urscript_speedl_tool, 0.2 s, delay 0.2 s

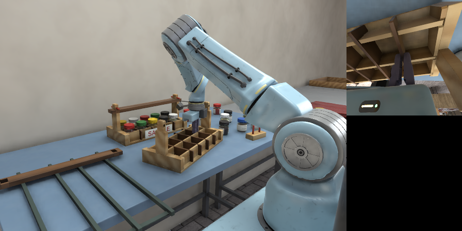R 93 329 988, 0 100 0, 54 -1 84, 5. Base. Camera 383, 0 26 97, 100 0 0

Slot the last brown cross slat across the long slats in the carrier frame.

speedl(in_tool([0.000, 0.000, -0.010, -0.01, 0.00, 0.00]), a=5)
rq_move(185)
set_base([0.000, 0.000, 0.00])
